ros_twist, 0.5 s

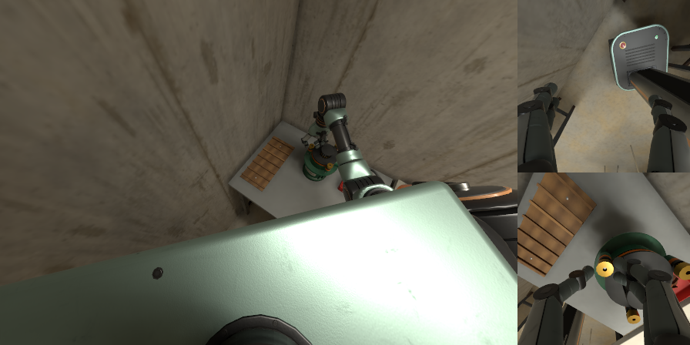R 508 -364 201, 0 0 -100, -9 -100 0, 27, tips 0 -23 145, 12 21 147, -12 21 146. L 70 275 53, 0 0 -100, -27 -96 0, 126, tips 0 75 146, 12 -74 147, -12 -74 147. Base. Camera 112 -15 867, 42 -10 -90, -23 -97 0

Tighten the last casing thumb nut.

right_twist: {linear: {x: -0.003, y: -0.001, z: 0.001}, angular: {x: 0.00, y: 0.00, z: 2.12}}
right_gripper: {position: 0.028}
right_thumb: {thumb_x: 0.000, thumb_y: 0.000, thumb_z: 0.000}
right_index: {index_x: 0.000, index_y: 0.000, index_z: 0.000}
right_middle: {middle_x: 0.000, middle_y: 0.000, middle_z: 0.000}
left_twist: {linear: {x: 0.000, y: 0.000, z: 0.000}, angular: {x: 0.00, y: 0.00, z: 0.00}}
left_gripper: {position: 0.126}
left_thumb: {thumb_x: 0.000, thumb_y: 0.000, thumb_z: 0.000}
left_index: {index_x: 0.000, index_y: 0.000, index_z: 0.000}
left_middle: {middle_x: 0.000, middle_y: 0.000, middle_z: 0.000}
cmd_vel: {linear: {x: 0.000, y: 0.000}, angular: {z: 0.000}}
